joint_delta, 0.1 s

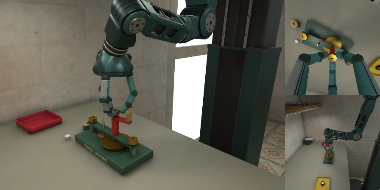R joints -13 4 96 -40 -101 -93, 408 3 133, 1 1 -100, -15 99 1, 24, tips 0 -22 151, 17 10 152, -17 10 152. Torso joints 834. Base. Camera 628 484 340, -51 -80 -31, -84 54 0

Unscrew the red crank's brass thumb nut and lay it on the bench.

R512546442511382656481t500508498i489494495m512493495 B500500500
